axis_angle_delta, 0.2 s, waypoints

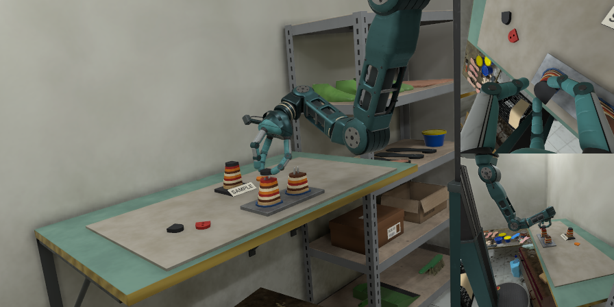R 443 95 125, 1 50 -87, -1 -87 -50, 38, tips 0 -25 152, 25 14 152, -25 14 152. Base. Camera -428 905 409, 77 -61 -20, -64 -76 -11

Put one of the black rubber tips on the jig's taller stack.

position: 0.2 0.0 -0.3; rotation: -0.32 0.63 0.71 0.7; gripper: 2.3; thumb: 0.0 0.0 0.0; index: -0.4 -0.2 -0.1; middle: 0.4 -0.2 -0.1
base: 0.0 0.0 0.0
